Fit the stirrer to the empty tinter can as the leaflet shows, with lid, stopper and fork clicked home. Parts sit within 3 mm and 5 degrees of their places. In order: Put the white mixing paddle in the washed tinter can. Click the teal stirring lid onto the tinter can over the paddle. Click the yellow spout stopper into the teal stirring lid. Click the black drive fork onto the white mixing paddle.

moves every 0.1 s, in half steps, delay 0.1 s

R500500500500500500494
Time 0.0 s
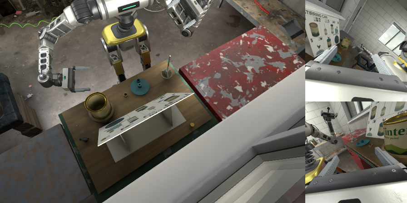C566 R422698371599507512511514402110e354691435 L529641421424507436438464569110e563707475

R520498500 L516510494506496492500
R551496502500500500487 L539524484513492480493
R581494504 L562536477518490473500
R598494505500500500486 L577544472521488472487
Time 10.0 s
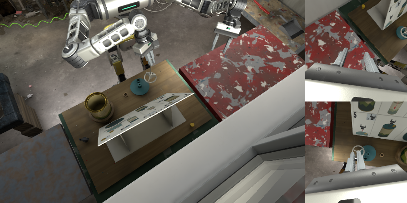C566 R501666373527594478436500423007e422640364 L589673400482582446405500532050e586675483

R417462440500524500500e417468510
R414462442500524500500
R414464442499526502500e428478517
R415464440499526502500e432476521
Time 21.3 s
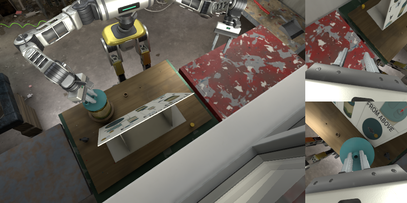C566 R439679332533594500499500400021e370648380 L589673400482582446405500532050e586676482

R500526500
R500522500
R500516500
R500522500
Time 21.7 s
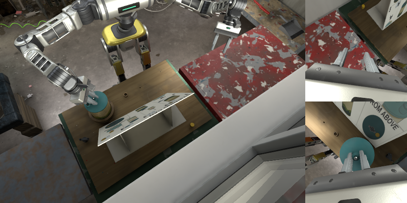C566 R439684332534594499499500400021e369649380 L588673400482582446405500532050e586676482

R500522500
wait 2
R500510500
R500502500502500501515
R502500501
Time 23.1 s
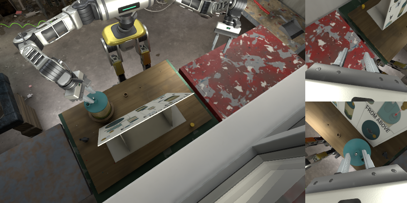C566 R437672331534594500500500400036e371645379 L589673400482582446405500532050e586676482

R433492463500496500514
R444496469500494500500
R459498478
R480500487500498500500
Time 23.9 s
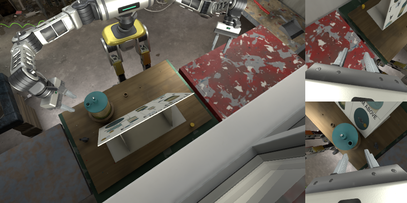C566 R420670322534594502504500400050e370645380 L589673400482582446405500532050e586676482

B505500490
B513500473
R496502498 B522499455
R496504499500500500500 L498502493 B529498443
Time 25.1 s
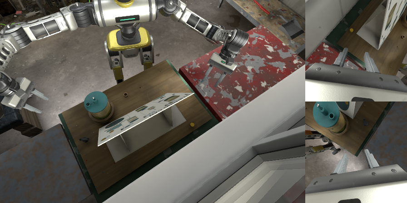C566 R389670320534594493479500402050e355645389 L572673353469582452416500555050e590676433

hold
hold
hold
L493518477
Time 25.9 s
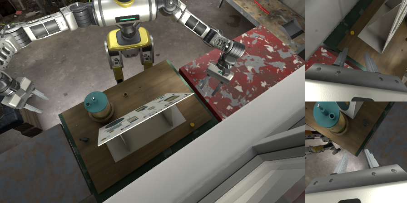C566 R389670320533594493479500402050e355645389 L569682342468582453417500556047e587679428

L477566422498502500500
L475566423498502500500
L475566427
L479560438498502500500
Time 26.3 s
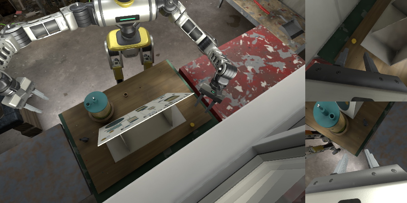C566 R389670320533594493479500402050e355645389 L563696326467582454418499558047e580682418

L483550453
L488534472
L492518487
L497508495500500500500
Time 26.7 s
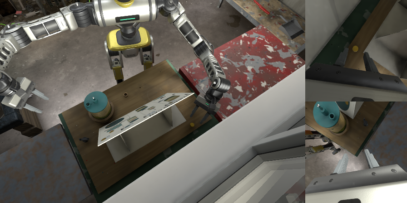C566 R389670320533594493479500402050e355645389 L560706317466582453419500558047e574684411

L498506498
hold
hold
hold
L497516493500500500494
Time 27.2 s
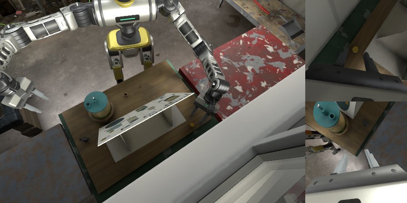C566 R389670320534594493479500402050e355645389 L560707317466582453419500559047e573684411

L494534489500500498488
L490540484
L488532484
L490522486
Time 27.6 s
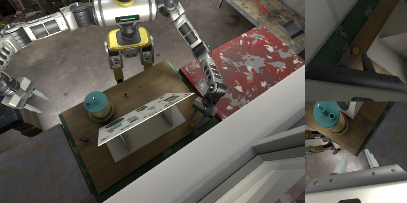C566 R389670320533594493479500402050e355645389 L558712315467582454419500559035e571685410

L495512493
L498506498e492506497
L500502500500500500497
hold
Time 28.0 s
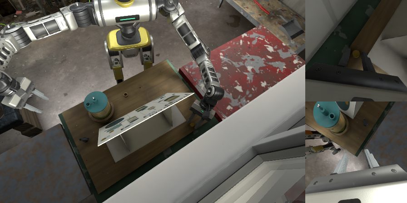C566 R389670320533594493479500402050e355645389 L557715313467582454419500559035e569686408

L500498500500500500468
hold
L500500500
hold
hold
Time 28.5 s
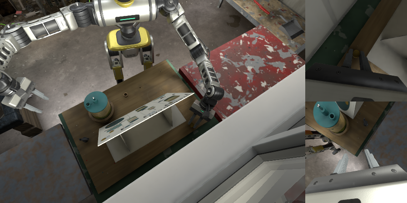C566 R389670320534594493479500402050e355645389 L557715313467582454419500559021e569687408

hold
L509476509
L515452524
L520434543
L517426559
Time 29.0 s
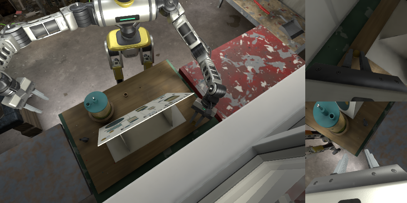C566 R389670319534594493479500402050e355645389 L559710315467582453419501558021e571685410

L507424574
L491428584e535498548
L478438590e531502549
L466444592e527500549
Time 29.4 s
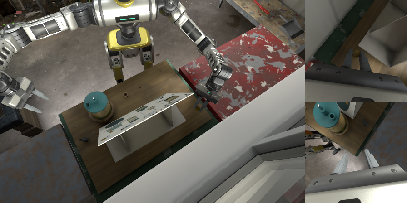C566 R389670320534594493479500402050e355645389 L560694330467582453419501558021e580684419

L454452590
L441456584502502502500
L423460569502504502500
L409464553502506500500e502488488
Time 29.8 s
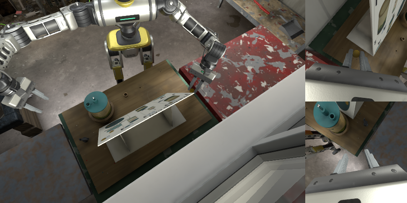C566 R389670320534594493479500402050e355645389 L551683349467582453419501558021e585684429

L396468531502508500500e493480463
L389472510500508502500e479482440
L388476491500508502500e470478429
L390482479500508500500e457474421
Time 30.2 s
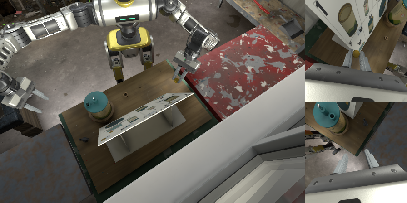C566 R389670320533594493479500402050e355645389 L529676357465582455422501562021e583680422

L391484471500508500500
L392486468500508502500
L392486466500508502500
L392486464500506500500
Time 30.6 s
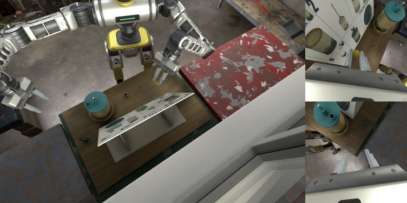C566 R389670320533594493479500402050e355645389 L506673351462582458425500567021e571676404

L392486464498506500500
L392486466498508502500
L394486466500508502500
L394486464500506502500e411476460
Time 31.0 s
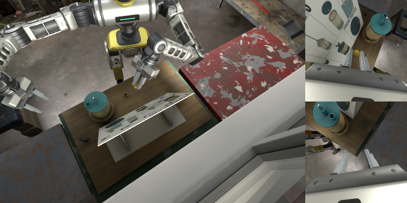C566 R389670320533594493479500402050e355645389 L482670344460582460429500571021e554670391

L392486464498506502500
L392488464498508500500
L392490464498508500500
L392494464498506502500
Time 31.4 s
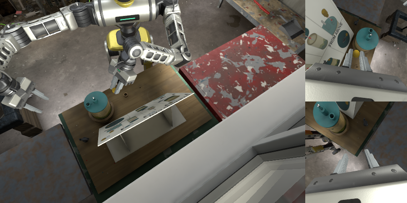C566 R389670320533594493479500402050e355645389 L459667336458583462433500574021e535663383

L394504464500506502500
L400516467500508502500
L423532474498508502500
L450544482498506502500e465502505
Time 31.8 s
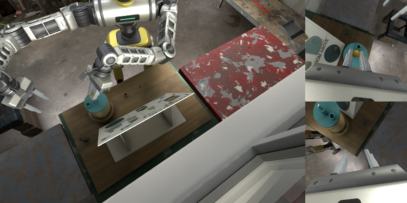C566 R389670320533594493479500402050e355645389 L436668329456583465437500578021e515656382

L477538489e491506503
L495522495
L502510498
L502506498
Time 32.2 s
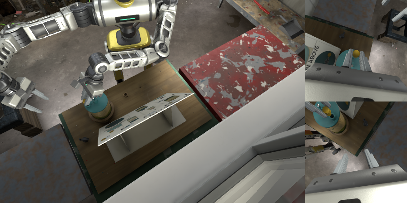C566 R389670320533594493479500402050e355645389 L429675327455582465439501579021e510656383

hold
L500504500
hold
hold
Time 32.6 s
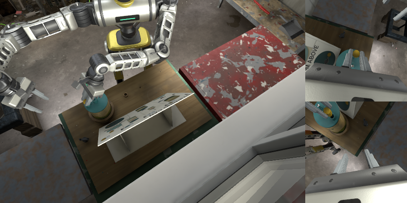C566 R389670320534594493479500402050e355645389 L429676327455582465439501579021e510657383

hold
L502506500
L502514500
L500518500
L500516500
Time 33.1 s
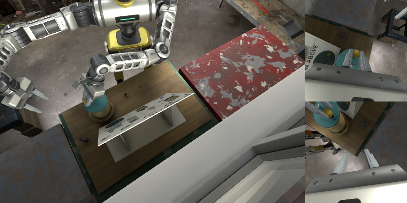C566 R389670320534594493479500402050e355645389 L429678327455582465439501579021e511658383

L500516500
L500518498
L500518500
L500522500
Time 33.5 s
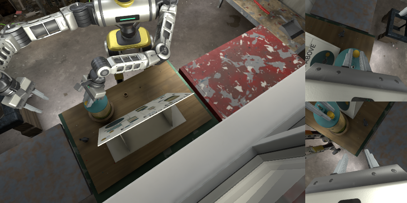C566 R389670320533594493479500402050e355645389 L429681327454582465439501579021e511660383

L500522498
L500522498
L500520500505500497500
hold
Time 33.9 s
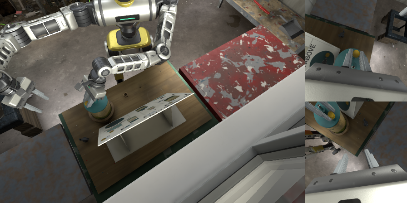C566 R389670320533594493479500402050e355645389 L429681326454581464439501579021e512661383

R503504494
R519518481500496500500 L500510500
R540538464500494500500 L500502500505500497511
R558552450500492498500 L500500500
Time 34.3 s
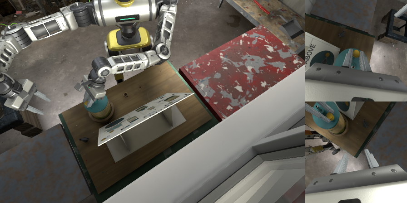C566 R392673317534594493481500402050e356645387 L429681327454582465439501579022e512660383

R569558446500492498500 L498492500
R571562444500492500500 L500468500
R571564442498492500500 L506442503
R569566444498492500500 L528432516500498500500
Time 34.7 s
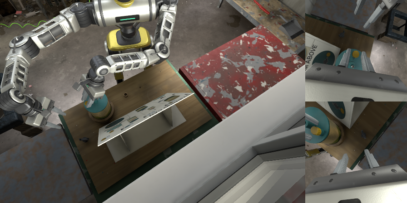C566 R407685305535594496487501401050e366648377 L429676326455582465439500579032e511658383

R567566447498492500500 L554438528500494500504
R555564456498492498500 L579456540500492500500e572510495
R539558467498492498500 L590470550500492500508e585518499
R519540483 L595480553500492500500e589518503
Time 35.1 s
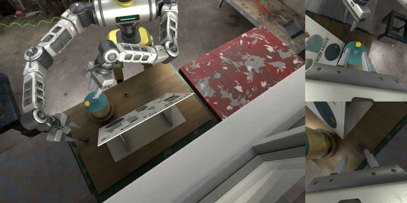C566 R419700295536593498493500400050e381653367 L442665333456582463436501577044e520655381

R507522495 L597486553502494500508e586518509
R500512500 L597490553502494500500e581518514
R498506500 L591492552502492500508e578518520
L576494544502492498500e564514520
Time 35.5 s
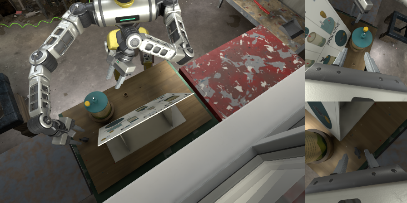C566 R421704293536593498494500400050e385655365 L463661345458582461432500573060e539659383

L558496531500494498500
L532498517500496498500
hold
hold
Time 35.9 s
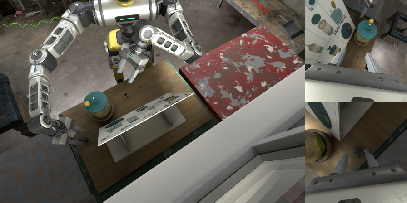C566 R421704293536593498494500400050e385655365 L473660350460582459429501570060e549661387

hold
R504522499500500500495
R509544497502500500489
R507552497
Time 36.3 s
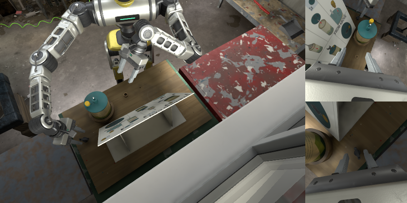C566 R422708293536593498494500400039e385656365 L473660350460582459429501570060e549661387

R503546496
R500534500
R500520500
hold
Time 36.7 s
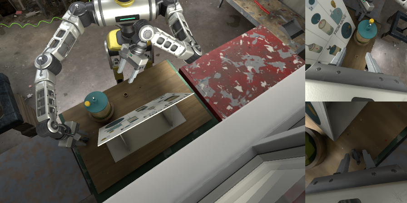C566 R422716293536593499494501400039e388660364 L473660350460582459429501570060e549661387

R500502500500500502497
R500500500500500502461
hold
hold
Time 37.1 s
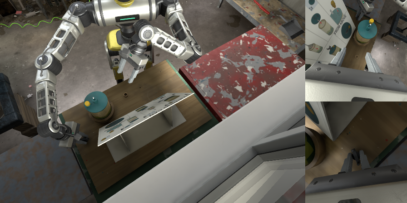C566 R422717293535594498494500400023e388660364 L473660350460582459429501570060e549661387

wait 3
R498474500500496498500
R500446502500492498500
R503420509498486500500
R506406515500484502500
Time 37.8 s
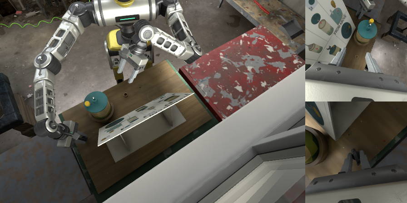C566 R422711293536593499497500400023e388658364 L473660350460582459429501570060e549661387

R512400530500482500500
R520402543502482500500
R524408558502482500500
R528416567502480500500
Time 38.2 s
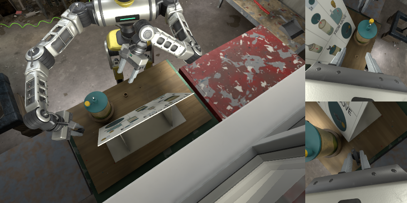C566 R424691299535594503510500401023e384649365 L473660350460582459429501570060e549661387

R531424575500480500500
R534430582500482500500
R535438588502482500500e473476520
R537448589502482498500
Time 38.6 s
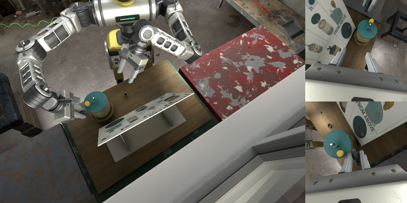C566 R431673315534594508524499403023e377644369 L473660350460582459429501570060e549661387

R531478573502482500500
R524508556502482500500 L500500500
R514520530
R505516509
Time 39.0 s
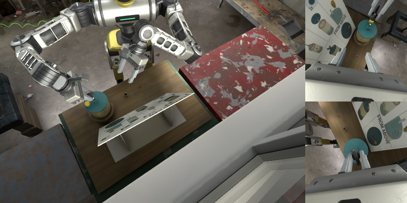C566 R438668331532594513537500407023e373642372 L473660350460582459429501570060e549661386

R500510500
R500508500
hold
hold
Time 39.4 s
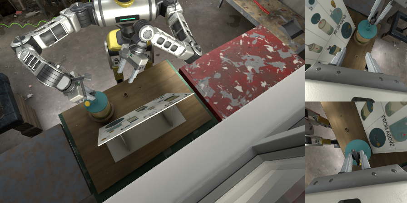C566 R438671332532594514538500407023e372643372 L473660350460582459429501570060e549661386

hold
R500510500500498500500
R500520500
R500524500
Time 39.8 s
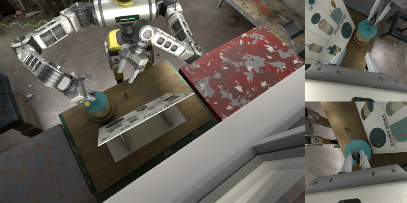C566 R438672332532594514539500408023e372644372 L473660350460582459429501570060e549661387

R500522500
R500522500
R500522500
R498520500
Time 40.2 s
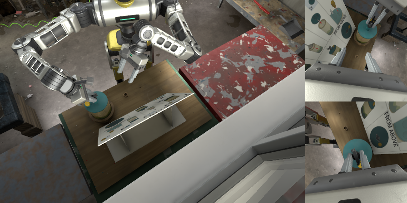C566 R438676332533594514539500408023e371646373 L473660350460582459429501570060e549661387

R498526500
hold
R500526500
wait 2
R500514500
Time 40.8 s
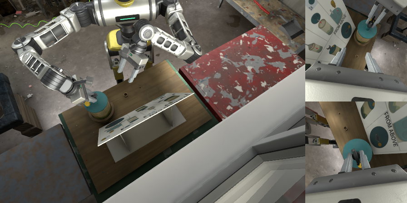C566 R438677332533593513539499408023e371646373 L473660351460582459429501570060e549661387

R500504500502500502514
R500500500
hold
hold
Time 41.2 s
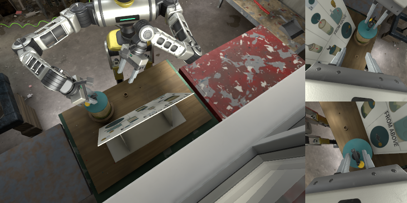C566 R438677332532594514538500408037e371646373 L473661350460582459429501570060e549661387

R500492500
R500462498
R498428502
R482414511
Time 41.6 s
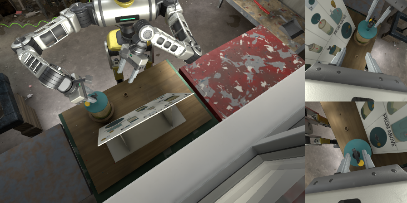C566 R438671332532594514539500408037e372645373 L473660350460582459429501570060e549661386

R460420522500500500512
R436436535
R423454543502500500511e451486543
R427470540
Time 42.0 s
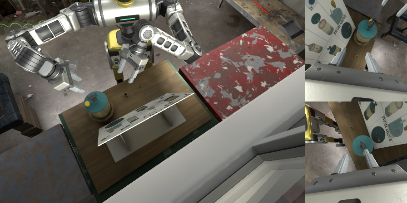C566 R428655338533594513538500408060e369639376 L473660350460582459429501570060e549661386

R445482530
R471492516
R489498504
hold
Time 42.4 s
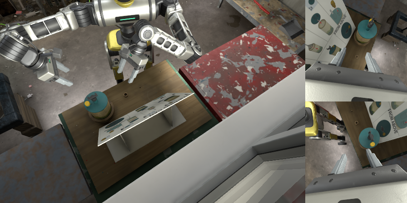C566 R418652343533594514538501408060e361639383 L473660350460582459429501570060e549661387

R500502500
hold
hold
hold
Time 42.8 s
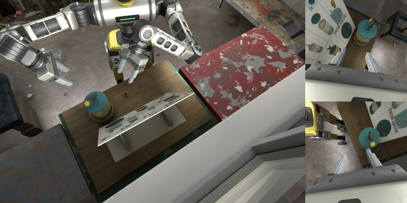C566 R418652344532594514538501408060e361639383 L473660350460582459429501570060e549661387

hold
hold
hold
hold
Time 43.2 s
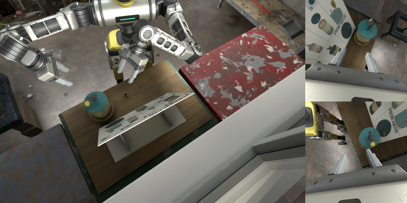C566 R418652343532594514538501408060e361639383 L473660350460582459429501570060e549661387

done
